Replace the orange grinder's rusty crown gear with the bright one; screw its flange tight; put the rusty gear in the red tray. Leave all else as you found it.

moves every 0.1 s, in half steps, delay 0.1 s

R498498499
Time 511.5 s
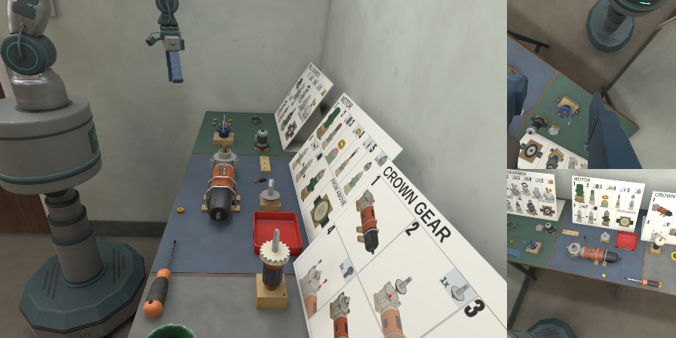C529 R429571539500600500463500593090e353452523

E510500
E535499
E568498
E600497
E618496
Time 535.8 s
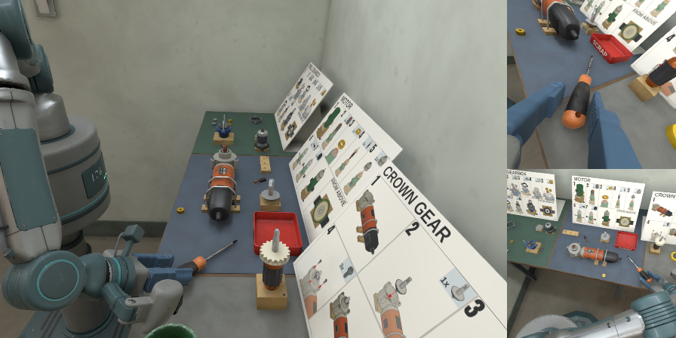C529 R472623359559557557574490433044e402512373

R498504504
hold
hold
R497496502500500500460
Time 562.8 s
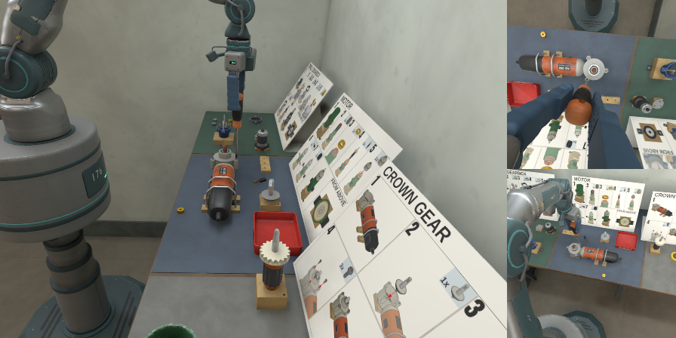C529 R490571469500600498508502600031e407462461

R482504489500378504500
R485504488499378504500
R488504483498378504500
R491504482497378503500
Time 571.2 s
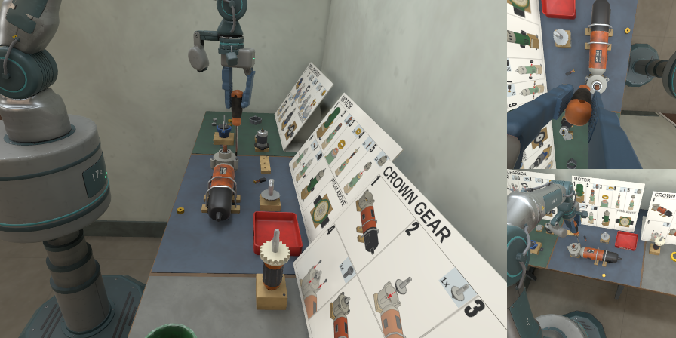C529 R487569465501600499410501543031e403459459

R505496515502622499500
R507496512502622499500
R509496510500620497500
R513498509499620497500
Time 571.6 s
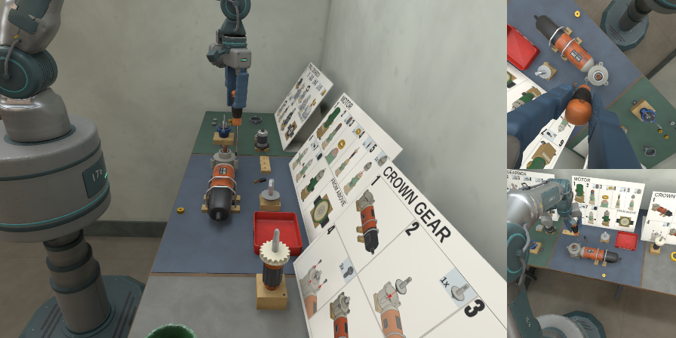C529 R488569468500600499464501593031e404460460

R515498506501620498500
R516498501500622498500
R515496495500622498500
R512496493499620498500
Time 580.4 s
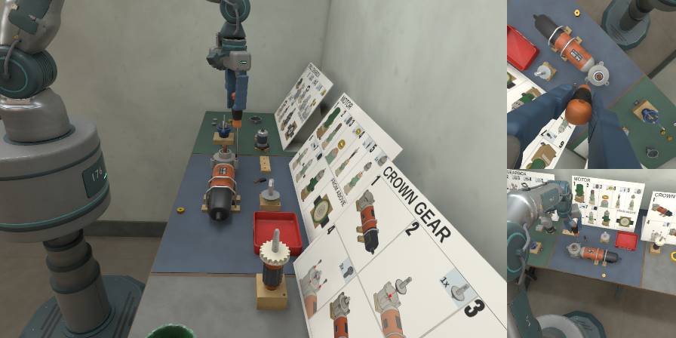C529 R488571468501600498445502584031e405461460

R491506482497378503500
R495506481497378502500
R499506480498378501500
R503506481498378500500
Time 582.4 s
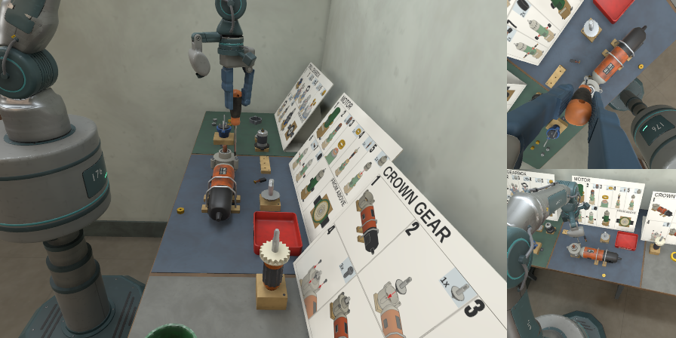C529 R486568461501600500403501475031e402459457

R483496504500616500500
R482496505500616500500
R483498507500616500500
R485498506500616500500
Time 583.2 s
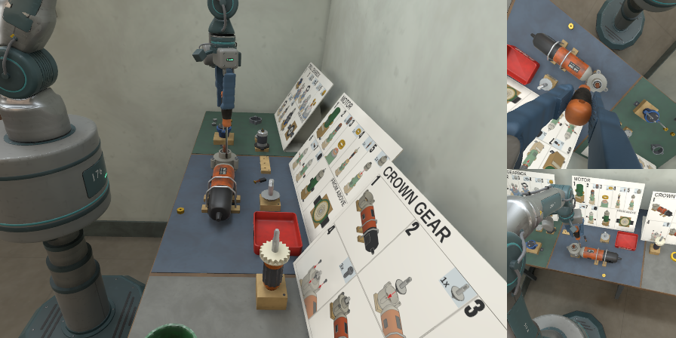C529 R481568463501600499484501599031e398457458

R489498504498616500500
R492498504500616498500
R492498502499616498500
R493500499499616498500
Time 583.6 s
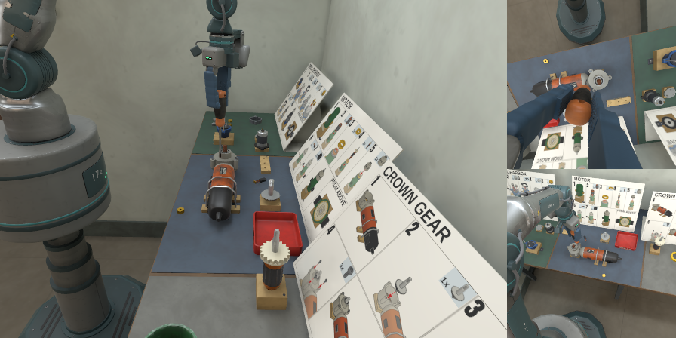C529 R479568464500600498563501578031e397457459

R493500498500616500500
R494500498500616500500
R493500496500616500500
R491500494498616499500
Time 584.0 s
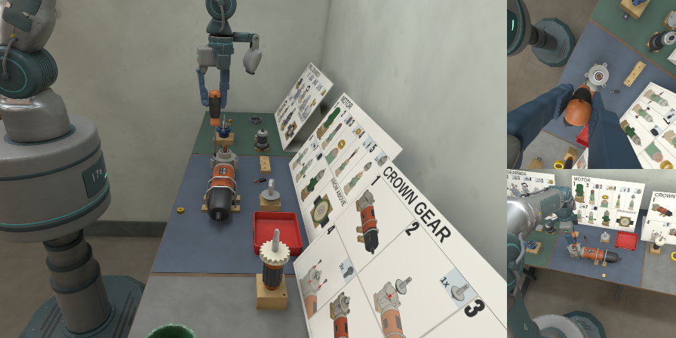C529 R478569464499600500600501506031e397457458

R490498493498616500500
R489498492498616500500
R488500492499616498500
R486500490499616498500
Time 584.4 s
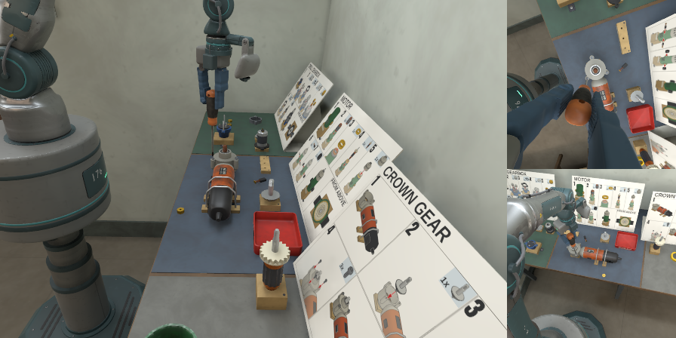C529 R477569462499600500578501438031e397456458

R485500490500608500500
R490498493500570500500
R494498498499528502500
hold
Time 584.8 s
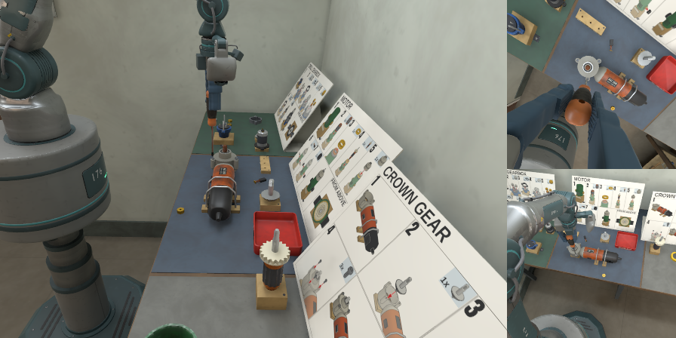C529 R475570461499600501527501404031e395455457

R498498501500500500500
hold
hold
R505496505500452500500
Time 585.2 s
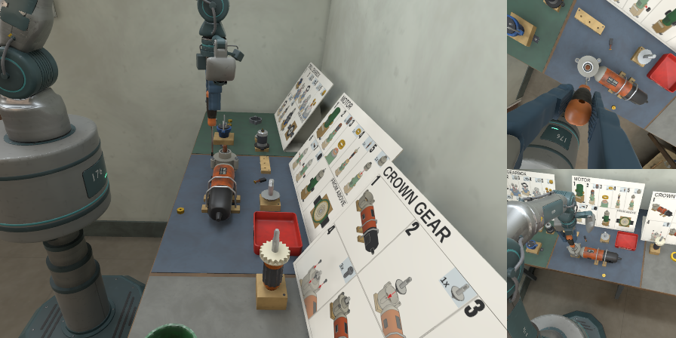C529 R475570461499600501527501404031e395455457

R510498509500404500500
R512500513500380500500
R508500517502378501500
R502498517503378500500
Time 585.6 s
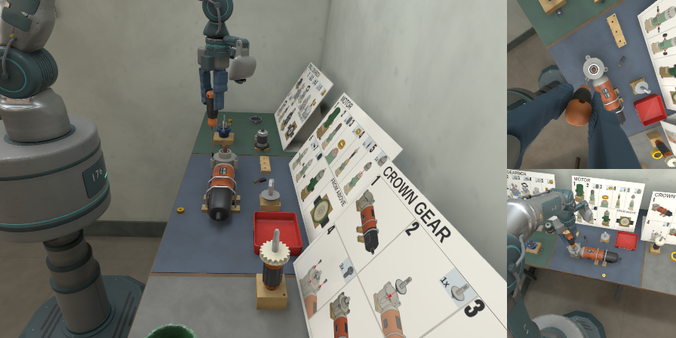C529 R477570463499600500580501440031e397456458

R499500517502386499500
R497500509502428499500
R496502504500472500500
R498506498
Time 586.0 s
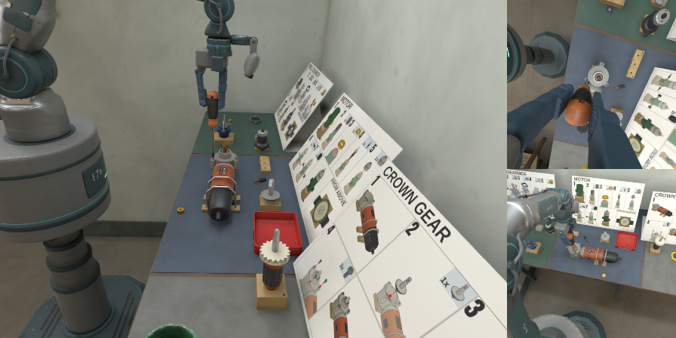C529 R477571466499600499600501501031e397457459

R498508500500492500500
R496506506502454500500
R492504512502412500500
R486504512502390498500
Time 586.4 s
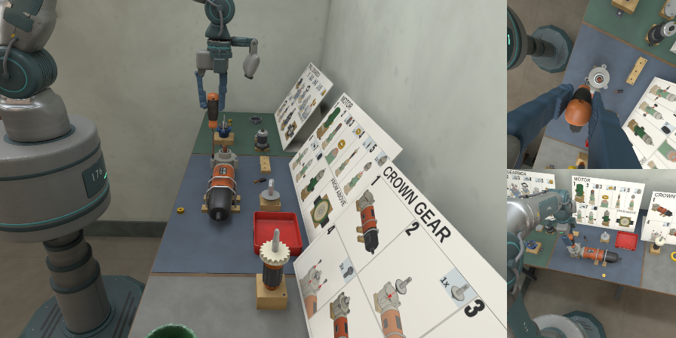C529 R477572467498600499598502522031e398457459

R484504510503386499500
R484504507502386501500
R485504505501386501500
R483504500501384502500
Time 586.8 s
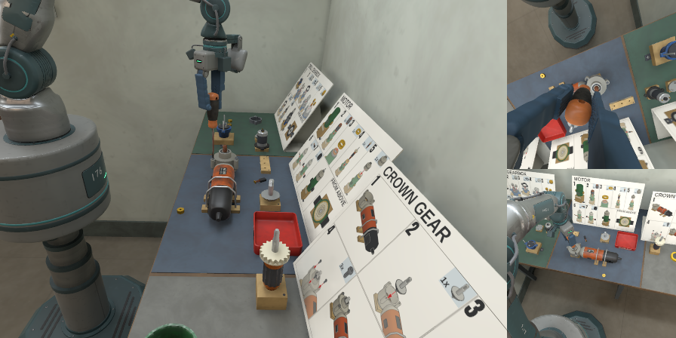C529 R474572469499600498551502586031e396456460

R481504498503384501500
R482504494502384501500
R484504490500386502500
R486504487500386502500
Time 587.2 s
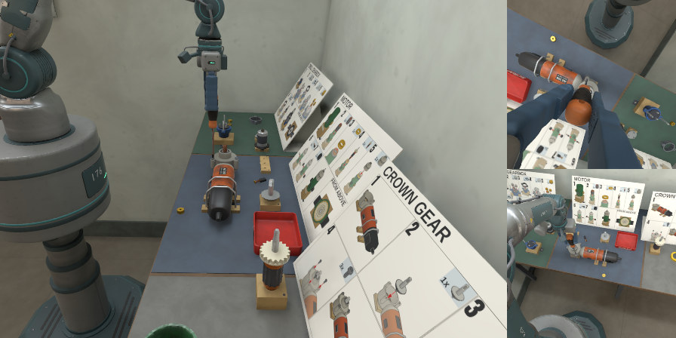C529 R471572468500600498472501596031e393455460

R487504484499386502500
R489504483497386501500
R493504482497386500500
R498504482497384499500
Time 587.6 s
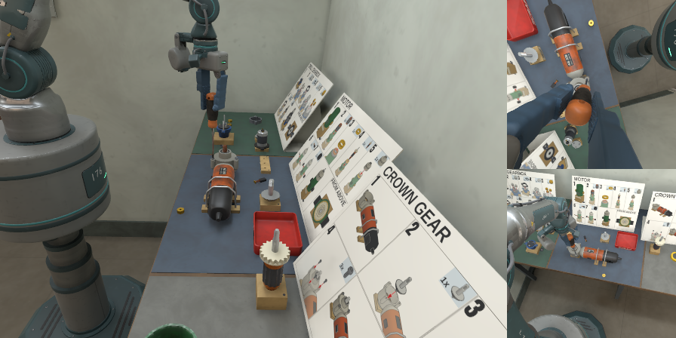C529 R469572465501600499407501536031e391454458

R503504481497384499500
R505504483497386496500
R509504484498386496500
R512504486499386496500
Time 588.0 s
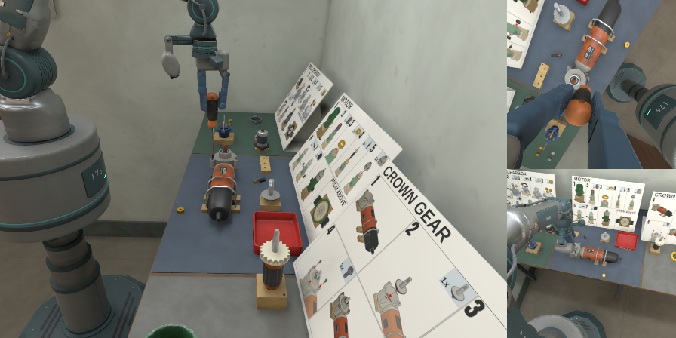C529 R470571462501600500406501466031e391454458

R516504490499386497500
R518504493499386494500
R516502497500392494500
R509494500500430496500
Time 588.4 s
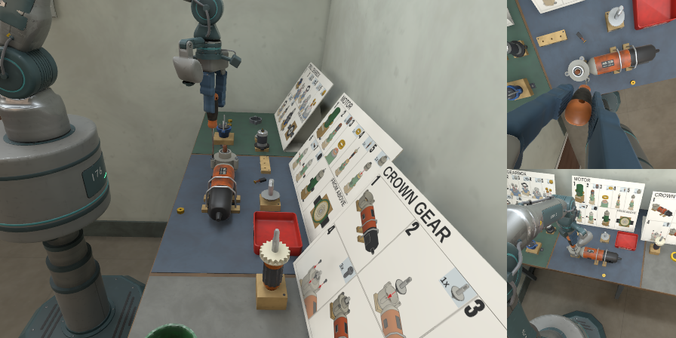C529 R473571460501600501460501408031e393455457

R504484501501472496500
R500482502
R496488499499508496500
R490496500500548500500
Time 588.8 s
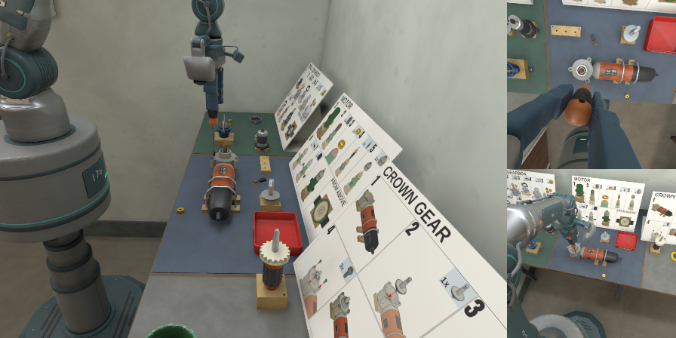C529 R474570460503600501480502402031e392454456

R486498501500592502500
R483498506501616502500
R482498508501620502500
R484498512501620501500
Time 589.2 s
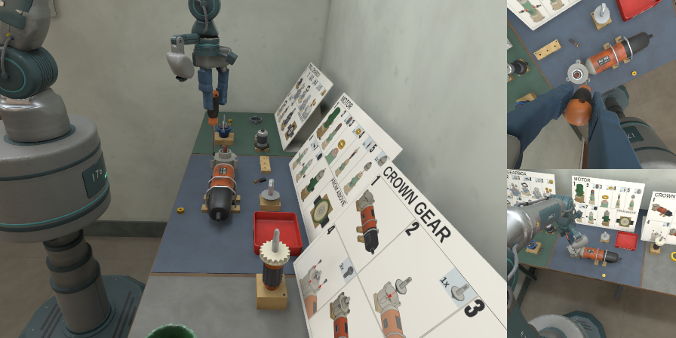C529 R471570461502600500425502434031e391453457

R486496512502620501500
R491496516500620500500
R493498517500620500500
R497498518502620500500
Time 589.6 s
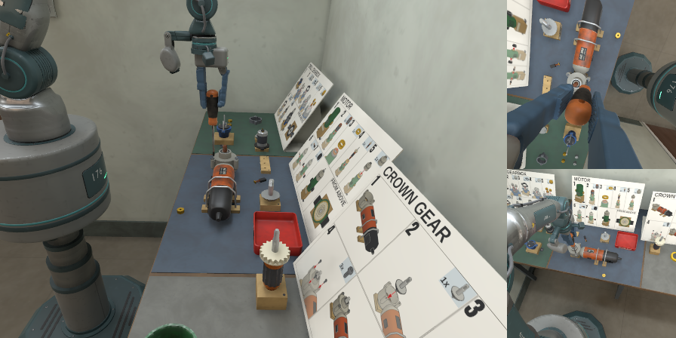C529 R469569464502600499401502514031e389453458

R502498516502620500500
R505498515502620499500
R508498514502622499500
R511496512501622498500
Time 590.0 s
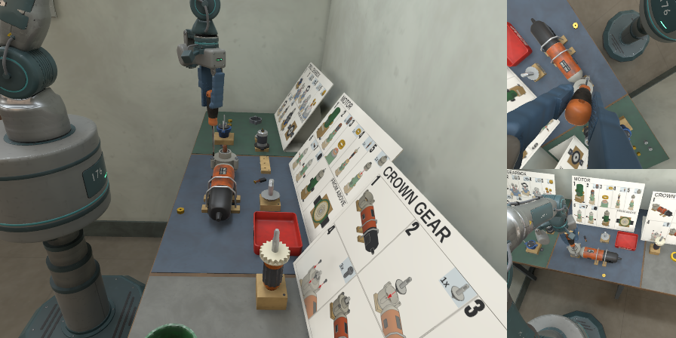C529 R471570468501600499456501590031e391454459

R514498507499620497500
R516498504499620498500
R516498500500620498500
R514496497500622498500
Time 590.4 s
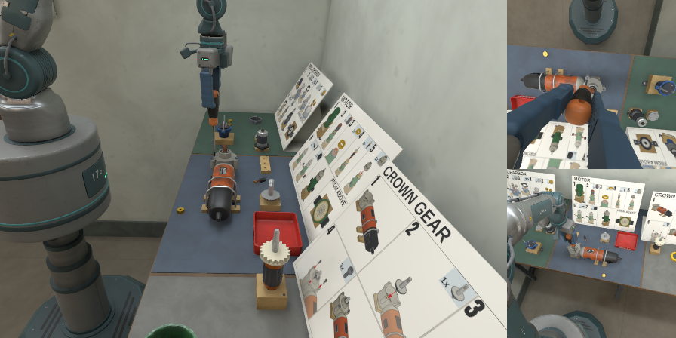C529 R474570469500600498539502592031e394455460

R512498493499622498500
R512498489499620498500
R509498487501620499500
R507496483500622500500
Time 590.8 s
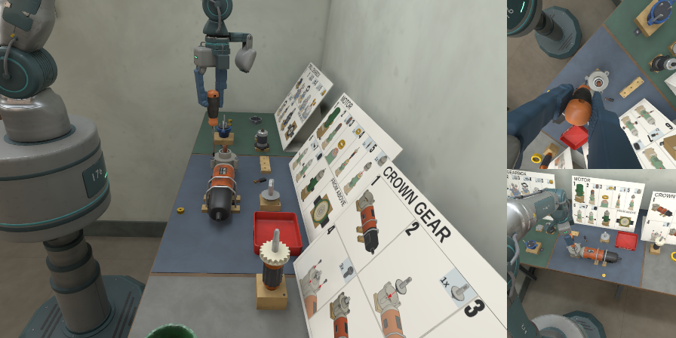C529 R477570467499600498592501540031e396456460

R503496484500614500500
R501498490498572500500
R498498496498528498500
hold
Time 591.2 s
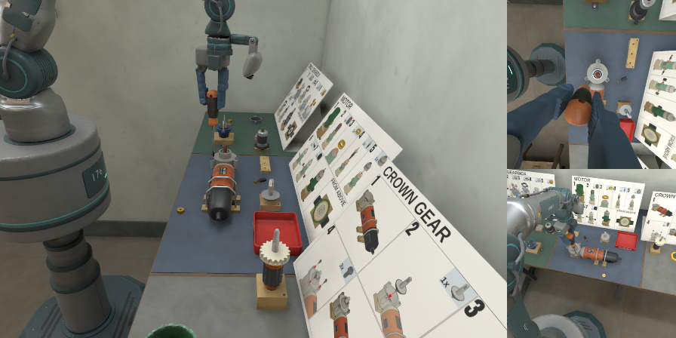C529 R478570465499600499597501476031e397456458

R498496500500500500500
hold
hold
R494504500
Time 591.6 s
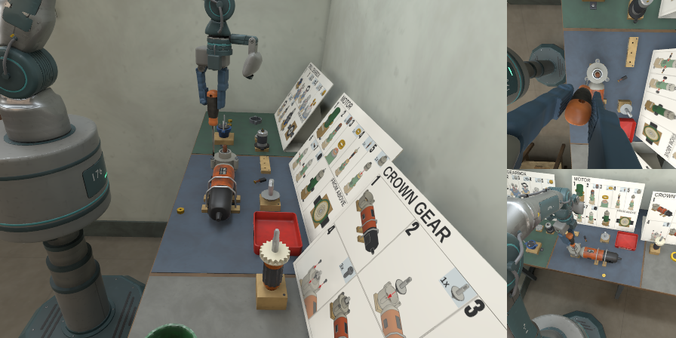C529 R478570465499600499597501476031e397457459

R492510500502502501500
R494512500
R496510501502492499500
R493508506500452500500
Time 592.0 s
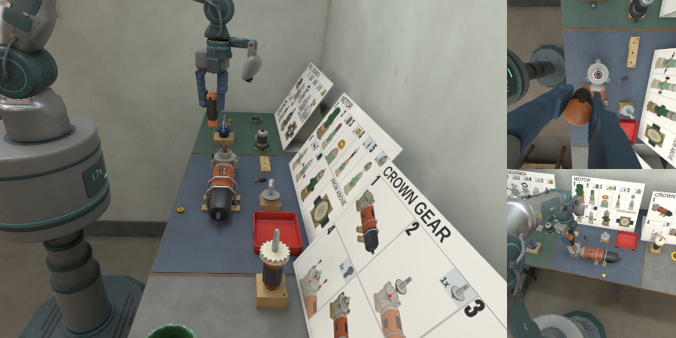C529 R477572465499600500597501475031e398457458

R493508512500408500500
R490510515500382502500
R487510513502378502500
R482508511501378502500
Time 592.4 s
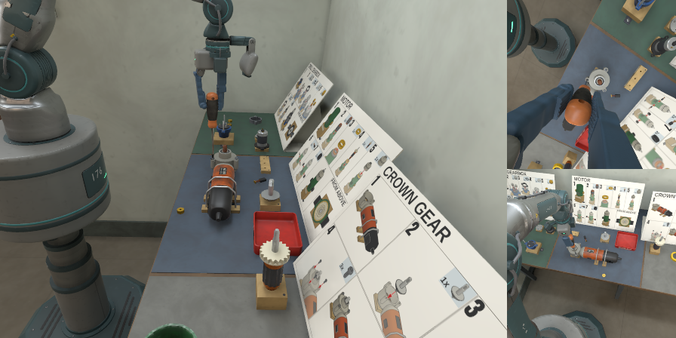C529 R476571468499600499588502548031e397456460

R480508507502378501500
R480508504502376501500
R480508500502376503500
R479508498502378504500
